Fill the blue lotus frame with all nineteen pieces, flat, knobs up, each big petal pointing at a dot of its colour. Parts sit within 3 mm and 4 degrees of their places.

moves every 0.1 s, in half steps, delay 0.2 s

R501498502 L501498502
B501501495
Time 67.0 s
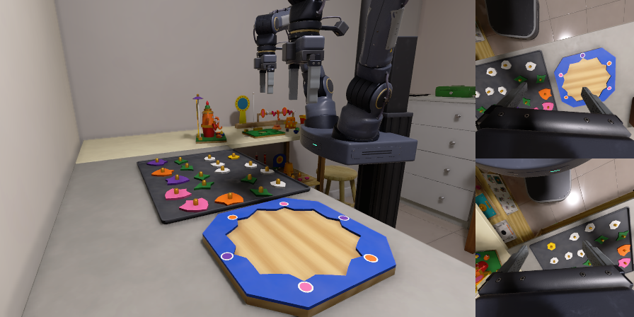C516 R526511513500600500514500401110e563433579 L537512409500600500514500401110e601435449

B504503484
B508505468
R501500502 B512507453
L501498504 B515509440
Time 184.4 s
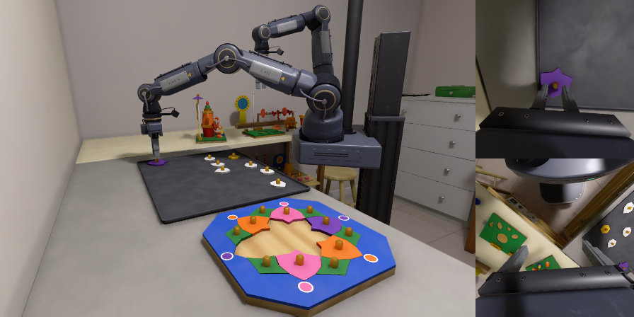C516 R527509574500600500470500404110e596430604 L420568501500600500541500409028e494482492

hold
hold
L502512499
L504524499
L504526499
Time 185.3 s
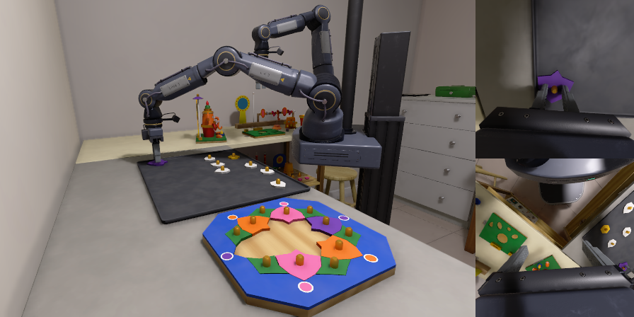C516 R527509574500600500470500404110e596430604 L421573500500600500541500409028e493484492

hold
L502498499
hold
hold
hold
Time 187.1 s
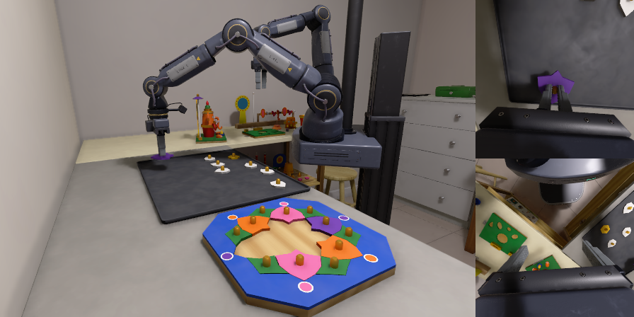C516 R527509574500600500470500404110e596430604 L433562479500600500543500410011e501466481

L559498406499498498500
L559498404
L559498404500498500500
L559498404
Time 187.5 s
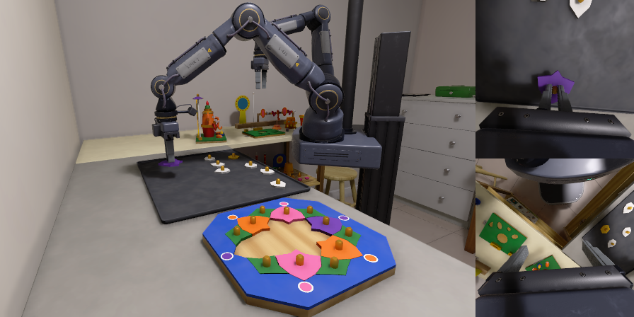C516 R527509574500600500470500404110e596430604 L447562456500600500545500411011e509457467

L560498408500498500500
L559498406
L559498404498496501500
L559498406
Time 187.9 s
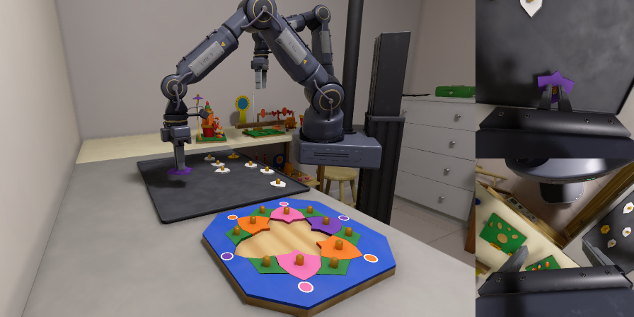C516 R527509574500600500470500404110e596430604 L459562436500600500546500411011e516454457

L560496408499498498500
L561498406499498498500
L559498406500498500500
L557498407
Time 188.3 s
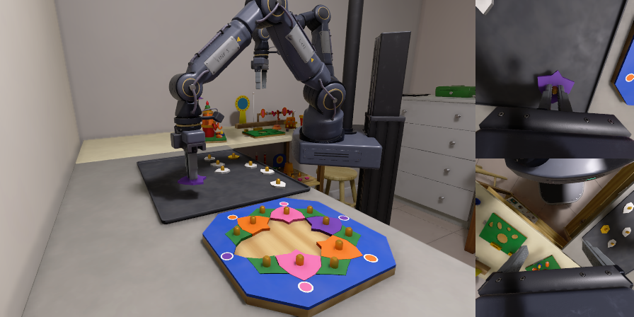C516 R527509574500600500470500404110e596430604 L472562415501600500548500412011e522453449

L561496404500498500500
L561498404498496501500
L561498404
L559498406500498500500
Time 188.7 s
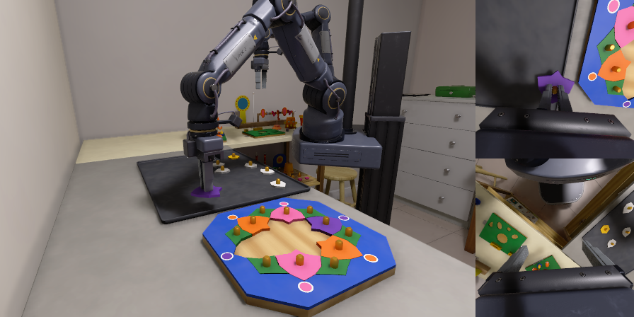C516 R527509574500600500470500404110e596430604 L484562395500600500549500413011e526455440

L561498404500498500500
L561498406
L558498409498498501500
L554500416
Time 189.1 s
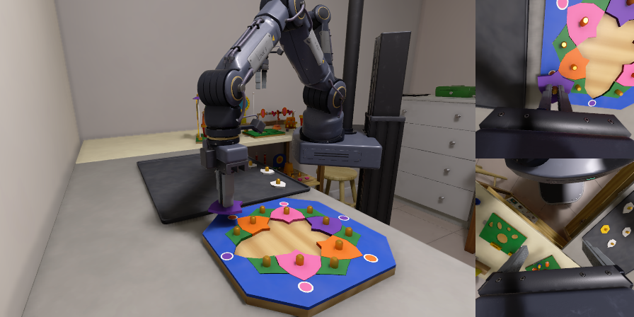C516 R527509574500600500470500404110e596430604 L496562374500600500550500414011e530461431

L547504427500496500500
L535512446
L525518462
L518520477
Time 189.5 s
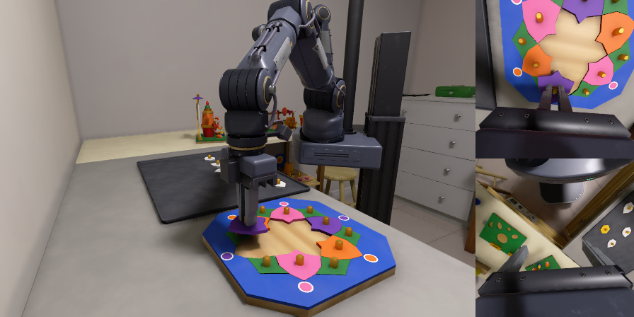C516 R527509574500600500470500404110e596430604 L505564359500600500552500415011e532468422

L511518488498498501500
L504510494
hold
L503498501
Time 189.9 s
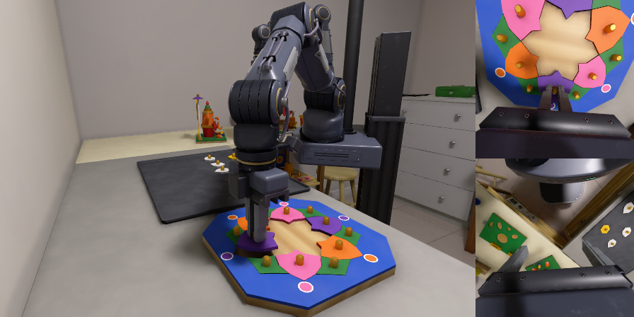C516 R527509574500600500470500404110e596430604 L508568355500600500553500415011e533472420

hold
L501498502
L501502502
L501508502
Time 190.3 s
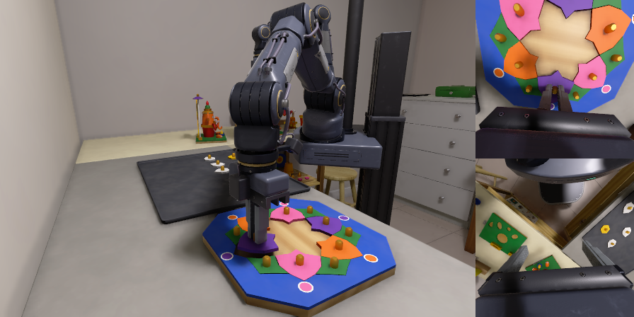C516 R527509574500600500470500404110e596430604 L508568355500600500553499415011e533472420

L503510501
L503510501
L503508501
L500504500
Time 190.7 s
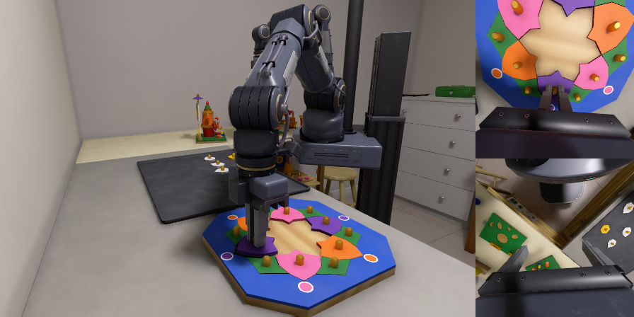C516 R527509574500600500470500404110e596430604 L508570355500600500553499415011e532473419

L497502499
L495500497
L495500497
hold
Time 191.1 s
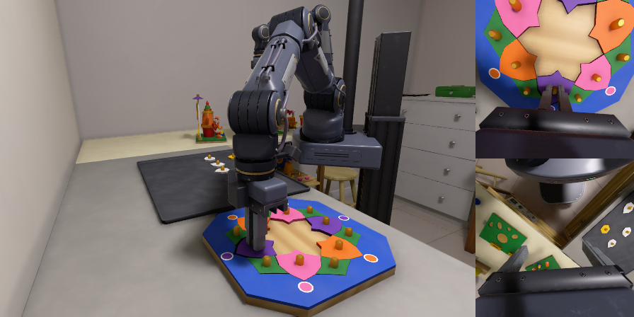C516 R527509574500600500470500404110e596430604 L507571354500600500553500415011e532475419

L500500500
hold
hold
L500500500500500500517
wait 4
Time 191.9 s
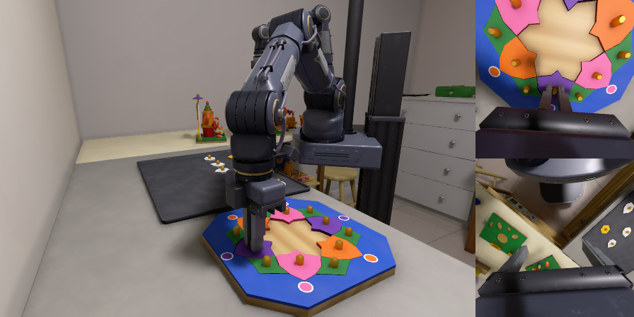C516 R527509574500600500470500404110e596430604 L506571354500600500553500415011e532475418

hold
hold
L503496501
hold
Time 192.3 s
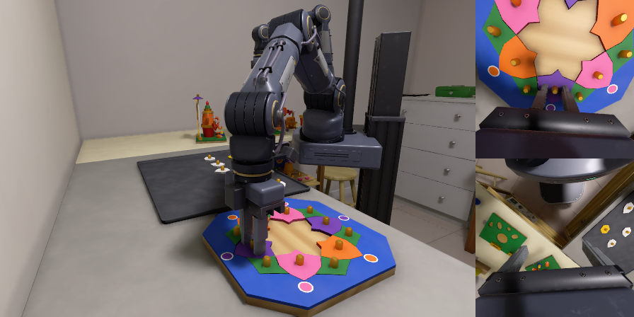C516 R527509574500600500470500404110e596430604 L506571354500600500553500415028e532475418

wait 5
L501498504
hold
hold
hold
L503484501
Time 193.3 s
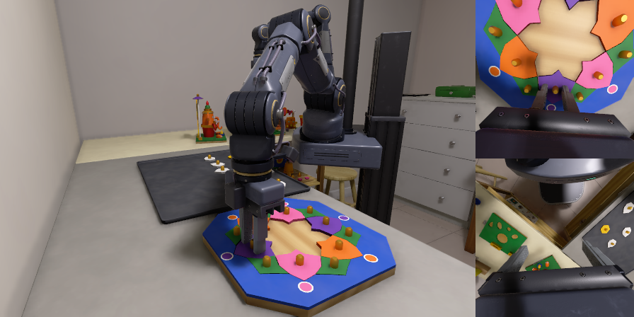C516 R527509574500600500470500404110e596430604 L506571354500600500553500415028e532475419

L503472503
L507466515500496500500
L510468530500490500500
L515474552500488500500
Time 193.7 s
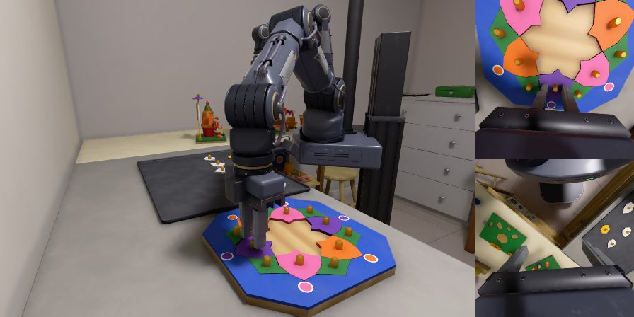C516 R527509574500600500470500404110e596430604 L506567355501600500553500416028e532472420

L519484570500486500500
L525490588500484500500
L531494604500484500500
L531496610500484500500
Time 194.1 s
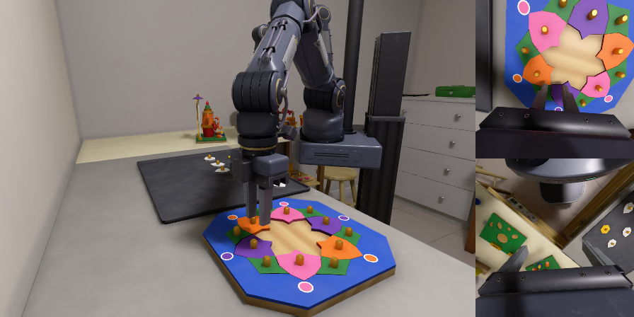C516 R527509574500600500470500404110e596430604 L510563369500600500562499422028e534459429

L531498612500484500500
L531498612502484499500
L531498612502484499500
L531498610502484499500
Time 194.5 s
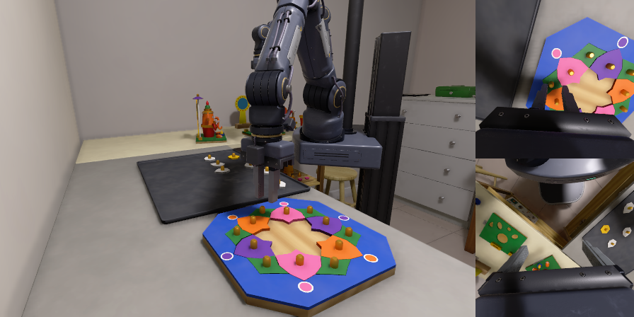C516 R527509574500600500470500404110e596430604 L516563393500600499571499430028e540446440

L531498610502484499500
L531498612500484500500
L530498608500484500500
L529502598503484501500
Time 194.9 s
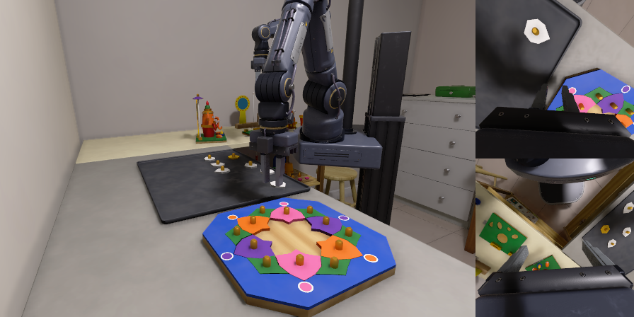C516 R527509574500600500470500404110e596430604 L523563416500600499579499438028e548438449

L524504585503484501500
L519510563500486500500
L513516544500488500500
L510518528500490500500
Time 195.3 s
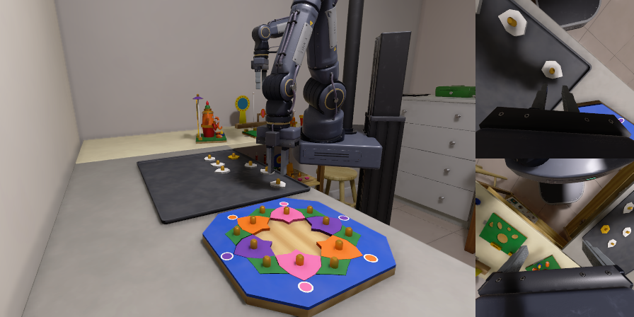C516 R527509574500600500470500404110e596430604 L527564433500600500585500447028e553435453

L506518517500492500500
hold
L503502501
hold
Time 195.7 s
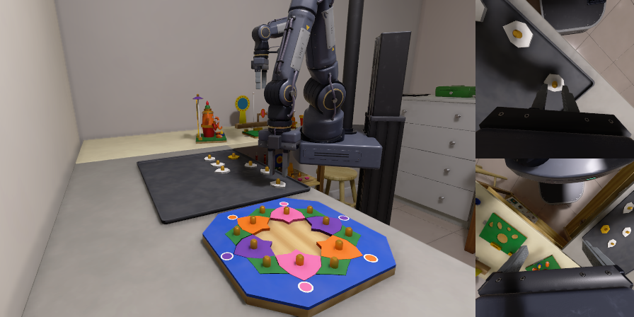C516 R527509574500600500470500404110e596430604 L529568438500600500588500452028e551435453

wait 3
L500500500
hold
L500500500
hold
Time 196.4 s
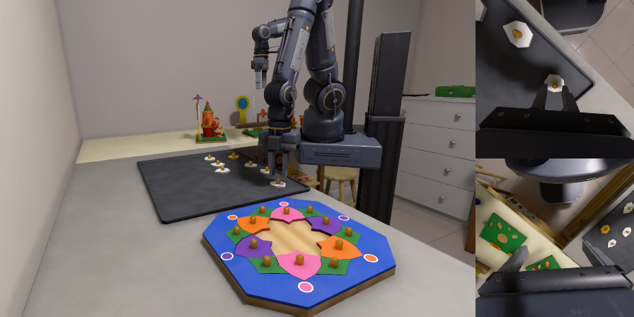C516 R527509574500600500470500404110e596430604 L529568438500600500588500452028e550435453

hold
hold
L503512501
L503524501
L501524502
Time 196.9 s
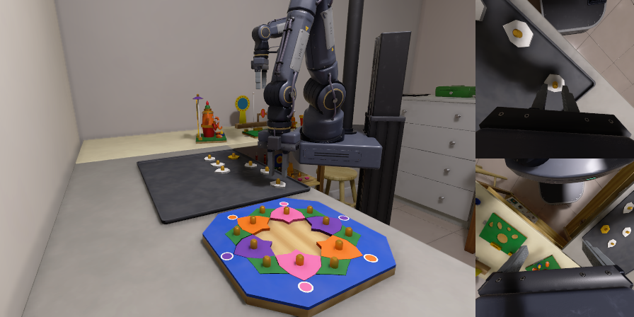C516 R527509574500600500470500404110e596430604 L528569438500600500588500452028e549436453

L501518502
hold
hold
L502498499
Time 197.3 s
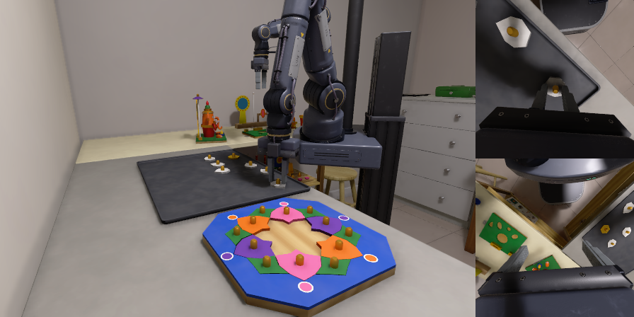C516 R526509574500600500470500404110e596430604 L528573438500600500588500452028e544439451

L502500499500500500472
hold
hold
L503498501
hold
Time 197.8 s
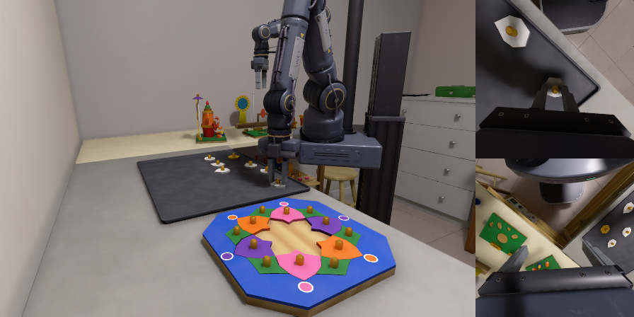C516 R527509574500600500470500404110e596430604 L528573438500600500588500452022e543439450

hold
hold
hold
L501480502
L501462497
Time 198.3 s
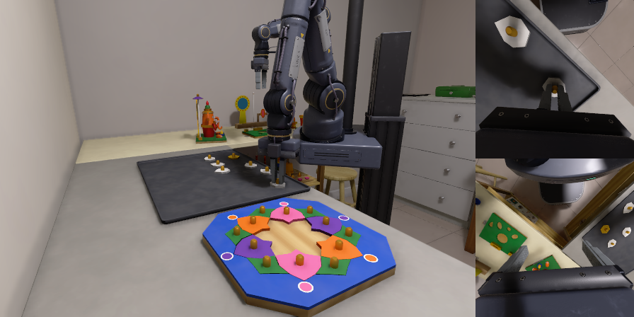C516 R527509574500600500470500404110e596430604 L528573438500600500588500452011e544439451

L504454486
L503458472
L502470451500502500500
L504480431
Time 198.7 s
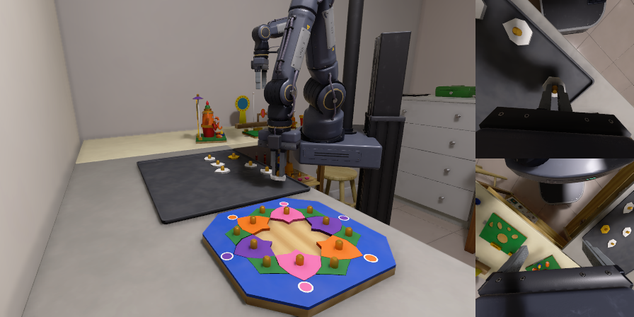C516 R527509574500600500470500404110e596430604 L528566436500600500588500452011e551435453

L504488412500502500500
L504494399
L504498391500502500500
L502500394500504500500
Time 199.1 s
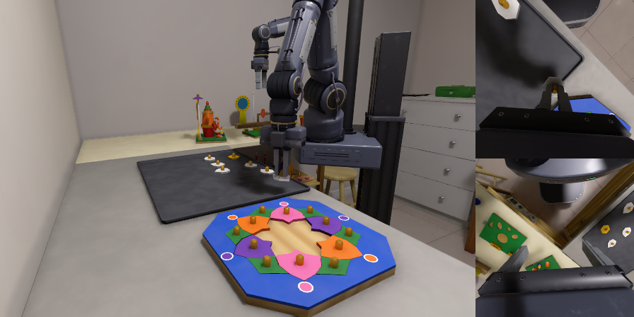C516 R527509574500600500470500404110e596430604 L529562417500600500587500451011e551436451

L502500394
L504498393498502501500
L504498393498502501500
L505498395498502501500
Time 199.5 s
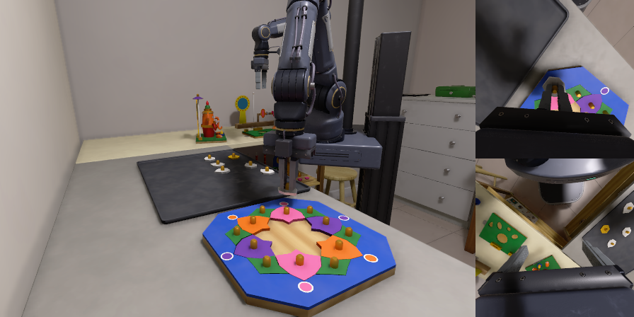C516 R527509574500600500470500404110e596430604 L529562394500600500586500449011e544443442

L505498395498502501500
L503498396
L502502406498502501500
L503504421
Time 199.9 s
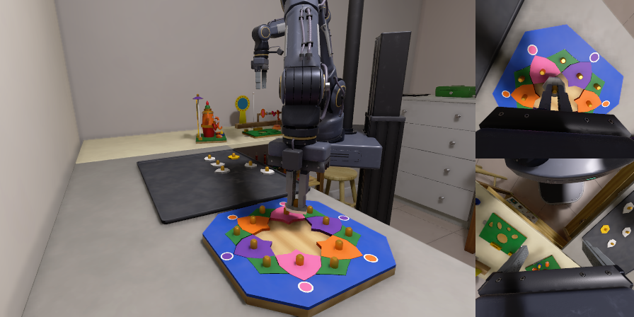C516 R527509574500600500470500404110e596430604 L529562371500600500586500448011e539454431

L505510439498502501500
L502516457
L502518474500502500500
L501518485
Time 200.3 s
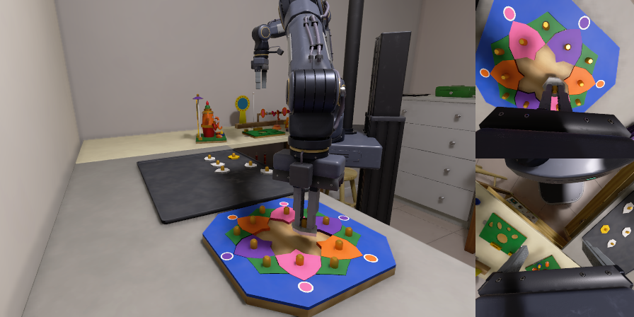C516 R527509574500600500470500404110e596430604 L530565357500600500585500447011e538463423

L503512495
L502504499498500501500
hold
hold
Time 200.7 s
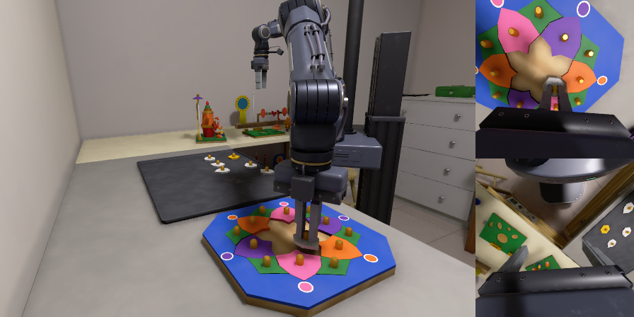C516 R527509574500600500470500404110e596430604 L530568355500600500585500447011e538466421

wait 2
L503500501
L502504499
L502508499
L502510499
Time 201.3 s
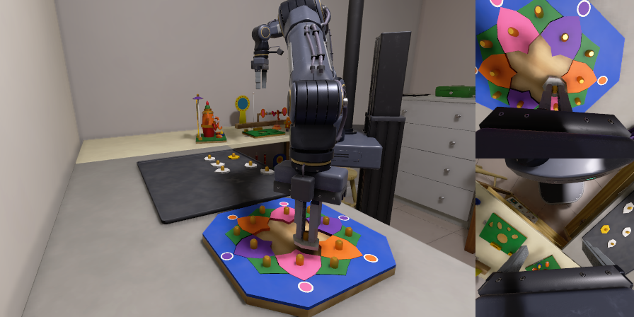C516 R527509574500600500470500404110e596430604 L530568355500600500584500446011e537466420

L503510501
L503506501
L502502499
L503500497
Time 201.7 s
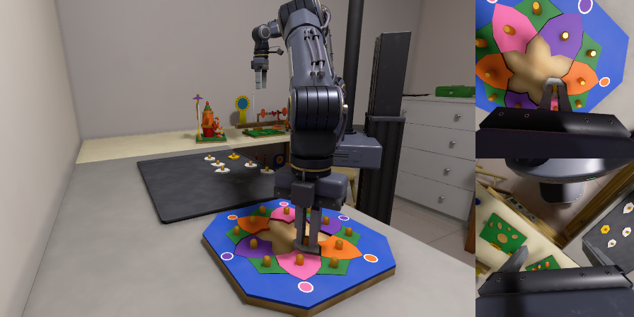C516 R527509574500600500470500404110e596430604 L530570355500600499584500447011e537468420

L505500496
L505500496
hold
hold
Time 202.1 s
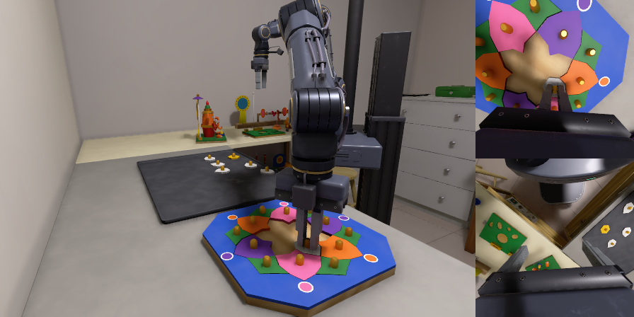C516 R527509574500600500470500404110e596430604 L530571354500600499584500446011e537469419

L503498501500500500517
hold
hold
hold
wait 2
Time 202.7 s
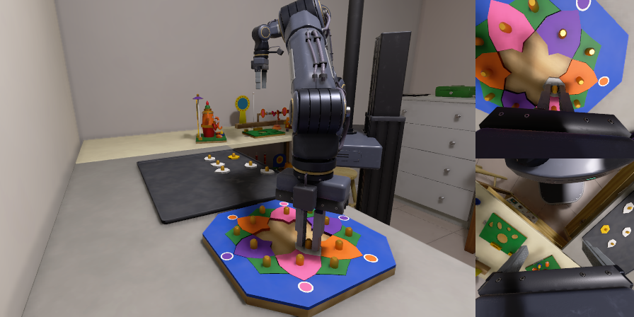C516 R527509574500600500470500404110e596430604 L530571354500600500584500447028e537469419

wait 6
L501484504
L501472504
L496466514500504500500
L491470530500508500500
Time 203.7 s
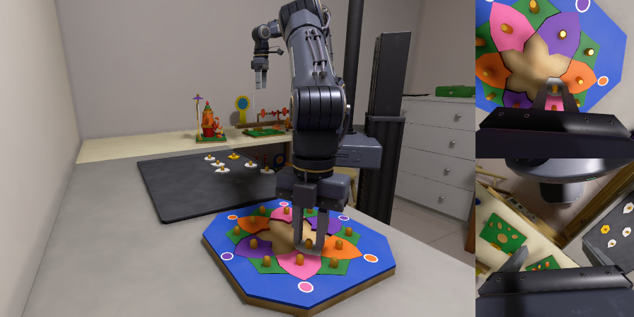C516 R527509574500600500470500404110e596430604 L530568354500600500584500446028e538467420

L483476550500510500500
L479484568500510500500
L470490588500512500500
L465494598500512500500
